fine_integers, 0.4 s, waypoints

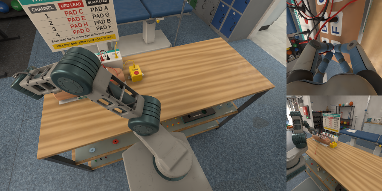R 598 418 946, 60 -1 -80, -56 71 -43, 12, tips 0 -17 157, 12 0 154, 0 14 155, -18 0 157. Base. Head -18 56. Camera 8 141 1526, 53 -17 -83, -31 -95 0
59828,41832,94622,-9605,23427,-3328,1179,0,-1691,15715,1205,0,15433,0,1388,15482,-1788,0,15668,0,0,0,-3161,9745

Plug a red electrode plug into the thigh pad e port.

59844,41709,94441,-9614,23422,-3318,781,0,-1395,15577,1194,0,15468,0,1335,15457,-1294,0,15455,0,0,-2,-3143,9741
